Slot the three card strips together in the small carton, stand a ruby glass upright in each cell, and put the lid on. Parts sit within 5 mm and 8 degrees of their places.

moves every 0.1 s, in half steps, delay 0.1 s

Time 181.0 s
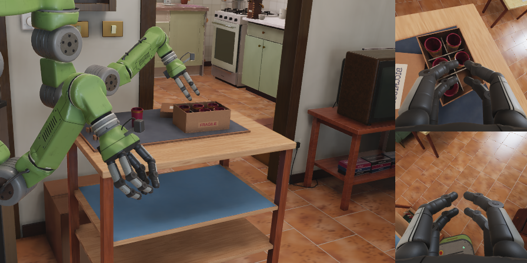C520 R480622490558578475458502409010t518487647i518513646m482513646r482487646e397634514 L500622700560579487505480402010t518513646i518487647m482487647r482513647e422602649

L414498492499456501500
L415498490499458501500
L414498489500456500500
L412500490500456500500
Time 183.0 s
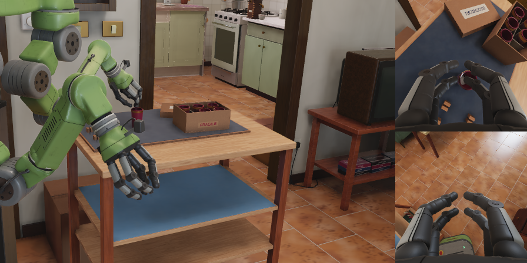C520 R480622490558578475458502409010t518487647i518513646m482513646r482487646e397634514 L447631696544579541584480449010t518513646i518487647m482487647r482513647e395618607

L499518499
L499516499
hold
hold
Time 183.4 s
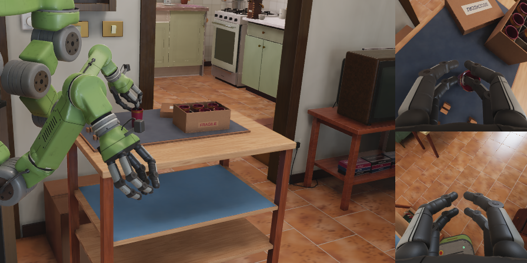C520 R480622490558578475458502409010t518487647i518513646m482513646r482487646e397634514 L447635696544580542584480450010t518513646i518487647m482487647r482513647e395620606

hold
Lt500495500i500505500m500505500r500495500
hold
Lt500495500i500505500m500505500r500495500
Lt500495500i500505500m500505500r500495500
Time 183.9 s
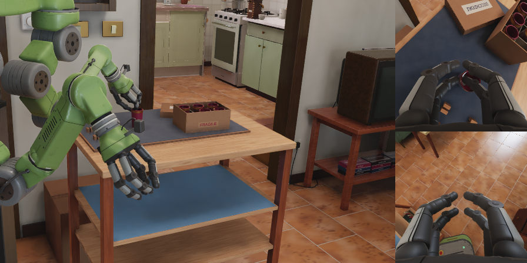C520 R480622490558578475458502409010t518487647i518513646m482513646r482487646e397634514 L447635696544579542584480450002t518509647i518491647m482490647r482510647e395620606

L499492501t500499499i500502499m500502499r500498499
L499476501t500494497i500510495m500510495r500489495
L506452500500506500500t500486492i500521487m500522487r500478487
L516426498500512500500t500484491i500524486m500525486r500475485
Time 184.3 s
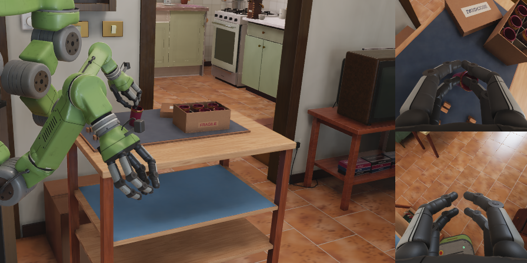C520 R480622490558578475458502409010t518487647i518513646m482513646r482487646e397634514 L447632696544580541584480450000t518506646i518494646m482493646r482508647e395619607

L535416498500524500500t500491496i500514494m500515493r500485493
L557420499499540499500t500500499i500502499m500504498r500496498
L571436499499550499500t500501500i500501500m500503499r500497499
L578454500500552500500i500501499
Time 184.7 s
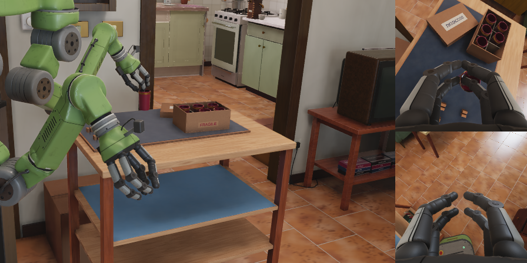C520 R480622490558578476458503409010t518487647i518513646m482513646r482487646e397634514 L457615696553580530570480432000t518507646i518494646m482492646r482507646e400614619

L581468500501554499500
L579476499500556497500
L578482497500556497500
L581488497500554497500
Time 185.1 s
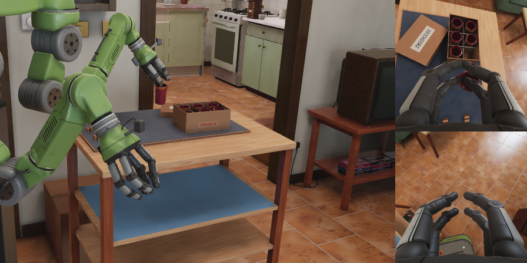C520 R480622490558578475458502409010t518487647i518513646m482513646r482487646e397634514 L475609695560580506537480409000t518508646i518494645m482492646r482508646e409608636

L582494499500554497500i500502499
L582498499499554499500t500498499
L581498497500554497500
L578500497501552499500i500503499
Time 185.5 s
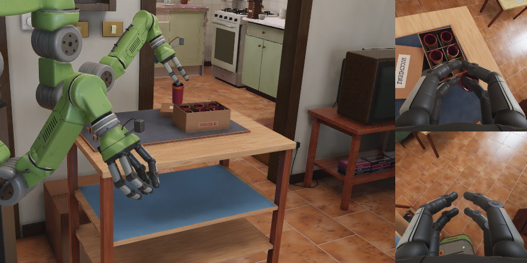C520 R480622491558578475458502409010t518487647i518513646m482513646r482487646e397634514 L494607694558579481497479402000t518507646i518494645m482492646r482508646e420599649

L561504497501540499500
L537510497500524497500
L514512497500510497500
L501506499
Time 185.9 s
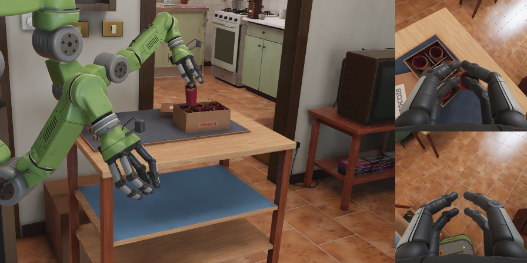C520 R480622491558578475458502409010t518487647i518513646m482513646r482487646e397634514 L505609693551579466471479407000t518507646i518494645m482492646r482508646e431591658

hold
L497500500500500500500
L499500499
hold
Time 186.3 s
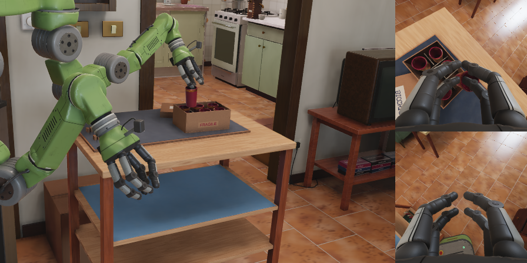C520 R480622490558578475458502409010t518487647i518513646m482513646r482487646e396634514 L506610693551579466470479407000t518507646i518494645m482492646r482508646e431592658

hold
hold
hold
L496496499
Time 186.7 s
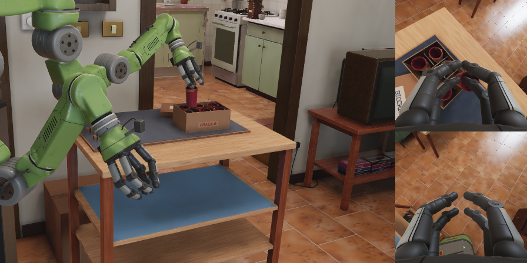C520 R480622490558578475458502409010t518487647i518513646m482513646r482487646e397634514 L506610693551579466471479407000t518507646i518494645m482492646r482508646e431592658

hold
hold
hold
hold
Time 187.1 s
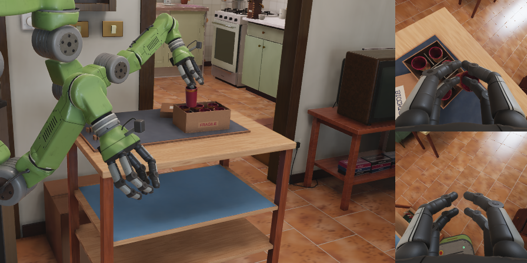C520 R480622490558578475458502409010t518487647i518513646m482513646r482487646e397634514 L506610693551579466471479407000t518507646i518494645m482492646r482508646e431592658

L496508496
L496524496
L497542497
L499554499
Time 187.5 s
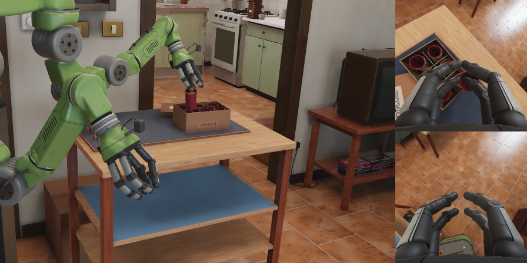C520 R480622490558578475458502409010t518487647i518513646m482513646r482487646e397634514 L505614693551579466471479407000t518507646i518494645m482492646r482508646e431594658

L499558499
L497558500
L496550499
L497542497
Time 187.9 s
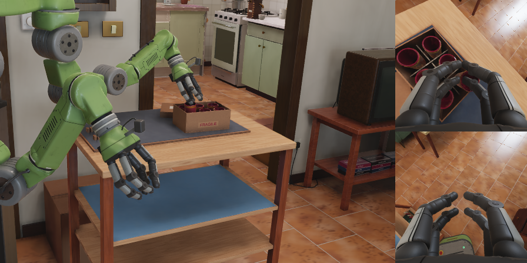C520 R480622491558578475458502409010t518487647i518513646m482513646r482487646e397634514 L505627693551579466471479407000t518507646i518494645m482492646r482508646e430602656

L497530497
L497518500
L499508504
L500504506
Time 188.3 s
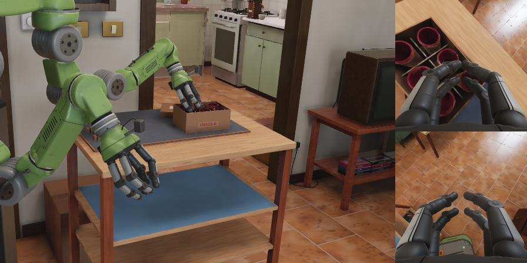C520 R480622490558578475458502409010t518487647i518513646m482513646r482487646e397634514 L505633693551579466471479407000t518507646i518494645m482492646r482508646e429606655

L500504506
L499504504
hold
hold
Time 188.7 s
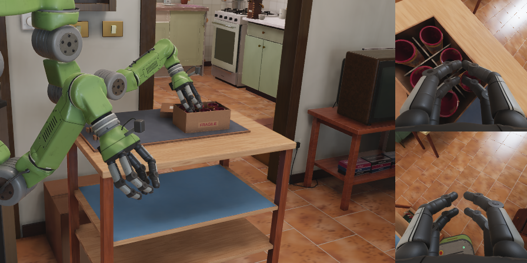C520 R480622490558578475458502409010t518487647i518513646m482513646r482487646e397634514 L506634695551579466471479407000t518507646i518494645m482492646r482508646e429606656

L499500499
hold
hold
Lt500499500i500501500m500502499r500498499
Lt500503501i500496501m500498500r500502500
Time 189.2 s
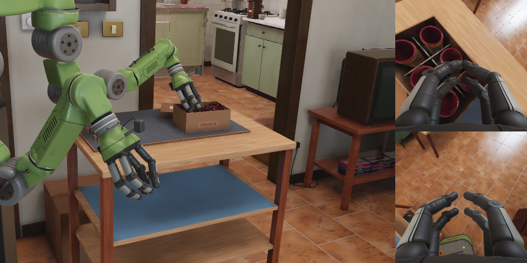C520 R480622490558578475458502409010t518487647i518513646m482513646r482487646e397634514 L506634695551579466471479407000t518507646i518494645m482492646r482508646e429606656

Lt500505501i500494501m500495501r500505500
Lt500505501i500494501m500494501
Lm500494501
L499496499i500498500
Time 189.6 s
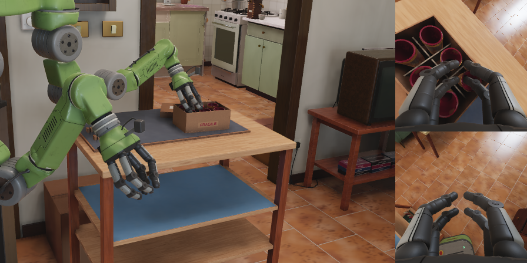C520 R480622490558578475458502409010t518487647i518513646m482513646r482487646e397634514 L506635694551579466471479407008t518512647i518488647m482489646r482512646e429606656

L497484500
L497468500m500498500
L496452507503498500500m500499500e504480510
L492446517504496504500m500501500e509472517
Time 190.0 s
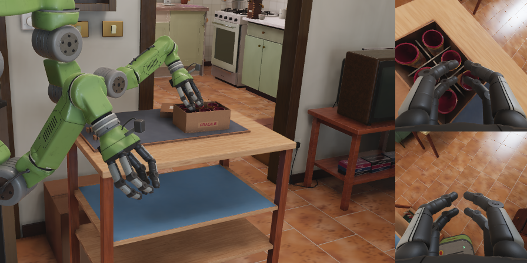C520 R480622491558578475458502409010t518487647i518513646m482513646r482487646e397634514 L506630695551579466471479407010t518513647i518487647m482485647r482513646e430604657

L482452547509492511500
L474468575514488517500
L471482594517486519500m500501500
L469492598517484522500
